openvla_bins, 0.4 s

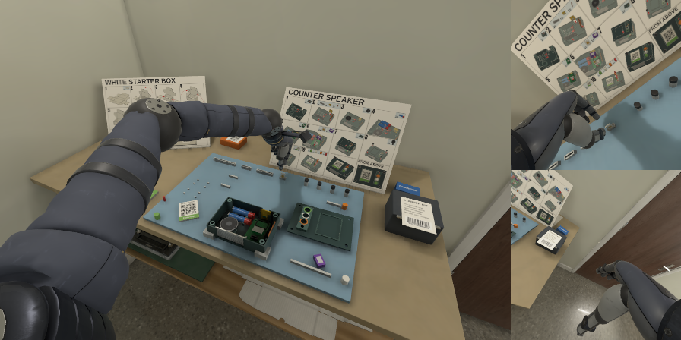R 500 122 248, 0 80 60, 54 -50 67, 96, tips 15 -12 123, 21 106 124, 4 106 125, -13 107 122, -28 104 102. L 95 -22 825, 0 80 60, -45 53 -72, 8, tips 15 -30 125, 15 -64 126, 6 -43 74, -10 -40 66, -22 -39 59. Base. Head 33 37. Camera 558, 0 -80 -60

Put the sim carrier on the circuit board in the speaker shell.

128 128 128 128 128 128 255 128 128 128 128 128 128 128 128 128 128 128 128 128 128 128 128 133 134 129 122 122 22 128 128 128 128 128 128 128 128 128 128 128 128 128 128 128 128 128 128 128 128
